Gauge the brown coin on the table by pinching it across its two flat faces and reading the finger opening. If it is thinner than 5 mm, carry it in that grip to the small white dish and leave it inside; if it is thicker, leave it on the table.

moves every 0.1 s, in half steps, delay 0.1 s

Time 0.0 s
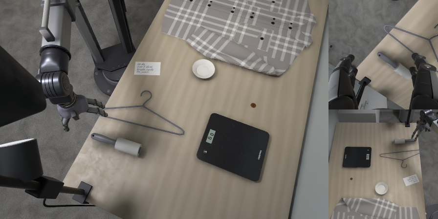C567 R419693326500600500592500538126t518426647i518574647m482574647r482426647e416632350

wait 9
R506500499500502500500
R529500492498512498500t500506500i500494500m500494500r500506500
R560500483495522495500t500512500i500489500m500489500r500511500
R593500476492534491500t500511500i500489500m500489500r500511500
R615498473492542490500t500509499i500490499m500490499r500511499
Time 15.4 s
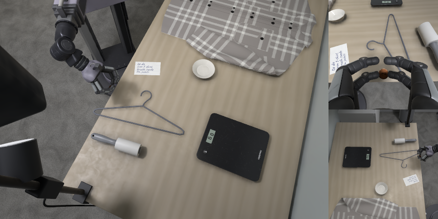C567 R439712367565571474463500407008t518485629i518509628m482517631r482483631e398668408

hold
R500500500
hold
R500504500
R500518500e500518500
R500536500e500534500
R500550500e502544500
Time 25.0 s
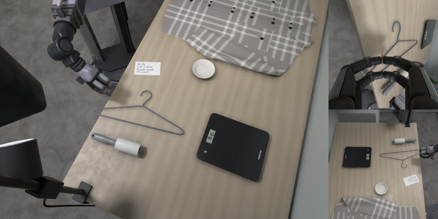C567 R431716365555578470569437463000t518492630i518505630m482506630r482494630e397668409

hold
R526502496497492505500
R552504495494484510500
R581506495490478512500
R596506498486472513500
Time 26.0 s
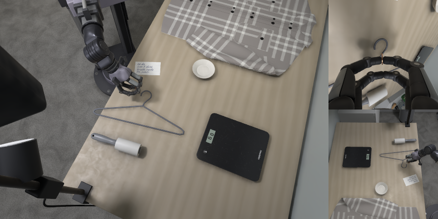C567 R468718366550583475586449502000t518492630i518505630m482506630r482494630e429668406

R604502519484470510500
R603502523484472510500
R600500528484472510500
R603500533483472508500
R597500534483472508500
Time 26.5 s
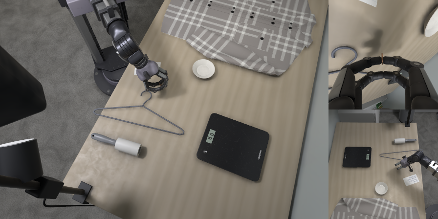C567 R495719373549583475586459532000t518492630i518505630m482506630r482494630e452668410

R598500538483472508500
R597500541483472508500
R598498545483472506500
R594498545485472505500
R591496550484472503500
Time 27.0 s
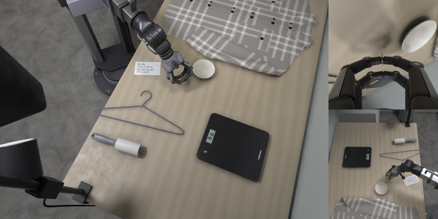C567 R520719384549583475577472558000t518492630i518505630m482506630r482494630e473668418

R589496554484474503500
R588496559482474504500
R586496557484474503500
R567496547488478503500
R546498535492484502500
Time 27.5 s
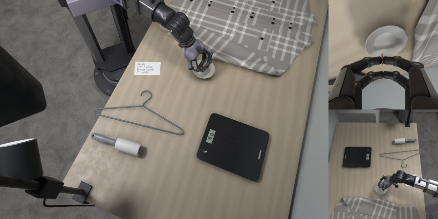C567 R542718398552582475562484577000t518492630i518505630m482506630r482494630e491668430

R525498519496492501500
hold
hold
hold
R500504500
R500518500e498518502
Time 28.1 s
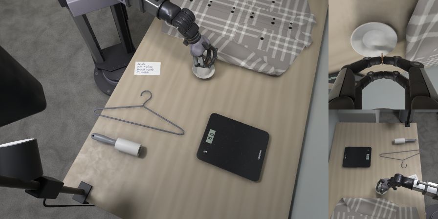C567 R545718400553581475559486579000t518492630i518505630m482506630r482494630e493668431

R500534500e500534502
R500542500e498542502
R500538500e498538502
R500522500e498524502
hold
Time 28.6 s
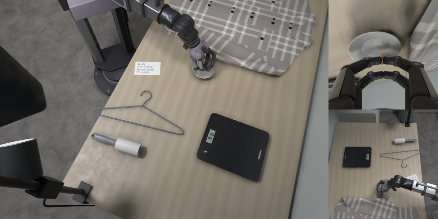C567 R545726400553581475559486579000t518492630i518505630m482506630r482494630e493676431

hold
hold
hold
R498502500
R498506500501500504500
R496508501503498505500
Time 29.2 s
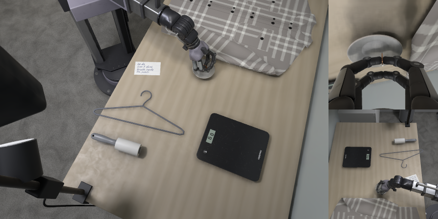C567 R545726400552581475560486579000t518492630i518505630m482506630r482494630e493676431

R498508498506498507500
R500510498506498507500
R502510500506500507500
R500510500506500507500
R500508500506498509500
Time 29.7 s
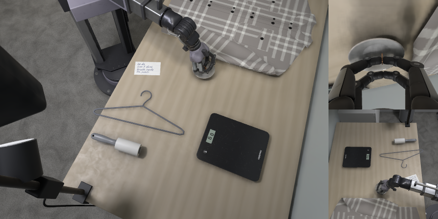C567 R545729400548585479560486579000t518492630i518505630m482506630r482494630e496676429

R500498500498500498500
hold
hold
hold
hold
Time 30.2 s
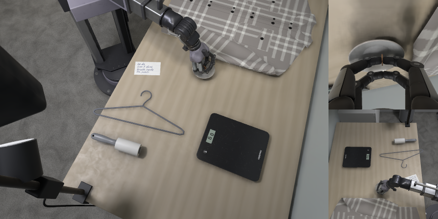C567 R544729400548585479560486579000t518492630i518505630m482506630r482494630e496676429

hold
R500500498t500502498i500496498m500495497r500505497
R497500497t500501500i500499500m500499500r500501500
R495498495502500498500t500499500i500501500m500501500r500499500
R494498493t500498500i500502500m500502500r500498500
R496498493500500498500t500498499i500502499m500502499r500498499
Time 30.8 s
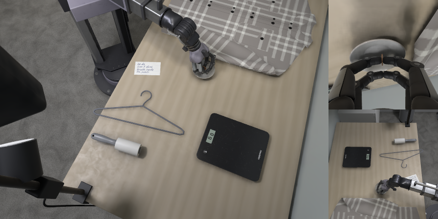C567 R544729400549585479559485579000t518491631i518507630m482507631r482493631e494676428

R497498495t500497500i500503500m500503500r500497500
R497498497t500493500i500508500m500508500r500492500
R497498497498500500500t500495500m500508500
Rt500497500
R498500500500500500500
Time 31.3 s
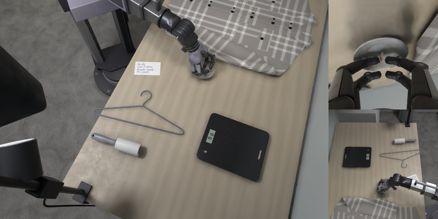C567 R543728398549584478559486579014t518484630i518514630m482514631r482486631e494676428

hold
hold
Ri500501500
R500498500
R500488500e500488500
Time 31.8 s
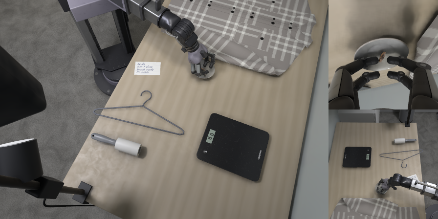C567 R543728399549584478559486579016t518484630i518516630m482516631r482484631e493676428

R500470500e500472500
R500454500e498458500
R500444500e494452501
R500440500e493452504
R500442500e495454503
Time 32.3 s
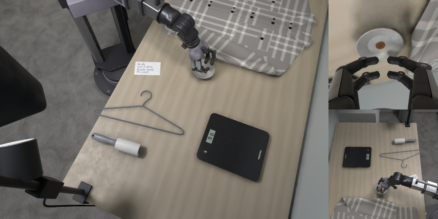C567 R543719399550584478559485579016t518484630i518516630m482516631r482484631e493666428

R500446500e498454500
R500460500e507456496
R500476500e505472497
hold
hold
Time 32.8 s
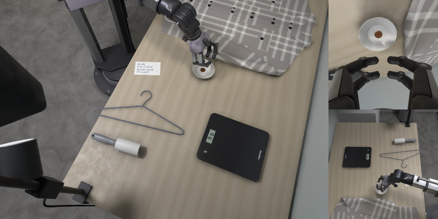C567 R543709399549584479559486579016t518484630i518516630m482516631r482484631e493657428

hold
hold
R479500515t500498500i500502500m500502500r500497500
R456500534t500492500i500508500m500508500r500492500
R433500551t500487502i500513501m500513500r500487500
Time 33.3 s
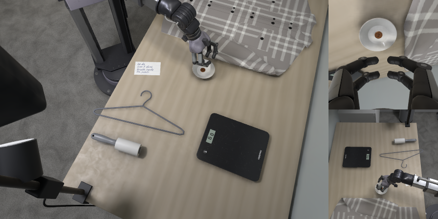C567 R540710400549584479559486579018t518483630i518517630m482517631r482483631e489658431

R422500558t500485504i500517505m500517504r500483504
R427500552t500486509i500518512m500518512r500482512
R444500543t500482514i500518515m500518515r500482515
R471502525t500483511i500516510m500516510r500484510
R490502508t500482506i500518505m500517505r500483505
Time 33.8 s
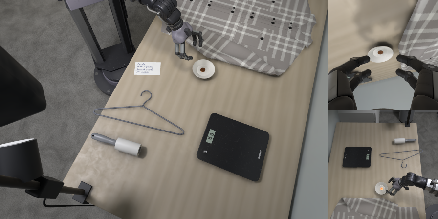C567 R523709413549584478559486579069t518458643i518543644m482543644r482457644e474658443

Rt500483502i500518502m500518502r500482502
Rt500481500i500519500m500519500r500481500
Rt500485501i500518500m500518500r500482500
hold
Rt500493500
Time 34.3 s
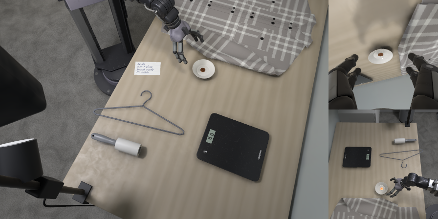C567 R523710413549584479559486579125t518431647i518571647m482571647r482429647e474658443

Rt500496499i500501500
hold
hold
hold
hold
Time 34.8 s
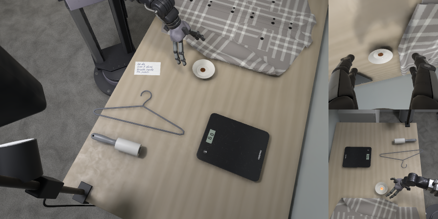C567 R523710413549584479559486579126t518426647i518574647m482574647r482426647e474658443

hold
hold
hold
hold
hold
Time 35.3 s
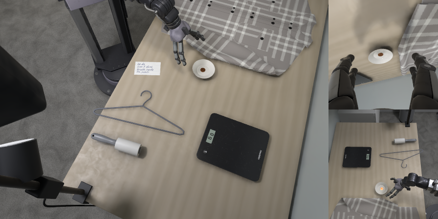C567 R523710413549584479559486579126t518426647i518574647m482574647r482426647e474658443

hold
hold
hold
hold
hold
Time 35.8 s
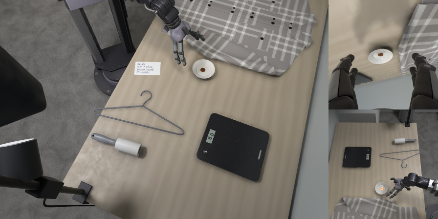C567 R523710413549584479559486579126t518426647i518574647m482574647r482426647e474658443

done
